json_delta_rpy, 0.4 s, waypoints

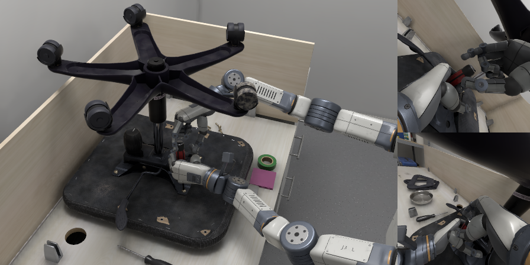R 646 -86 232, -1 48 -88, 82 50 27, 24, tips 15 19 124, 15 74 126, 6 43 74, -9 40 65, -21 39 59. L 692 -138 176, 60 -80 -1, -80 -60 0, 16, tips 5 -2 123, 19 -32 78, 6 -34 78, -9 -31 73, -19 -32 68. Camera 344 779 1033, 23 -74 -63, -95 -32 3

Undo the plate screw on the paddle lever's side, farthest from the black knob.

{"right": {"position": {"x": -0.3, "y": 0.8, "z": -6.3}, "rotation": {"roll": -18.1, "pitch": -14.9, "yaw": 11.3}, "thumb": {"thumb_x": 0.7, "thumb_y": 0.0, "thumb_z": 0.0}, "index": {"index_x": -0.1, "index_y": -0.2, "index_z": 0.0}, "middle": {"middle_x": -0.2, "middle_y": 0.5, "middle_z": -0.4}, "ring": {"ring_x": -0.1, "ring_y": -0.4, "ring_z": -0.4}, "little": {"little_x": 0.4, "little_y": 0.0, "little_z": -0.8}}, "left": {"position": {"x": 0.0, "y": -0.1, "z": -0.1}, "rotation": {"roll": 0.0, "pitch": -0.1, "yaw": 0.0}, "thumb": {"thumb_x": -0.9, "thumb_y": -0.1, "thumb_z": 0.0}, "index": {"index_x": -0.1, "index_y": 0.1, "index_z": 0.0}, "middle": {"middle_x": 0.0, "middle_y": -0.1, "middle_z": 0.0}, "ring": {"ring_x": -0.1, "ring_y": 0.1, "ring_z": -0.2}, "little": {"little_x": 0.8, "little_y": -0.3, "little_z": 0.2}}}
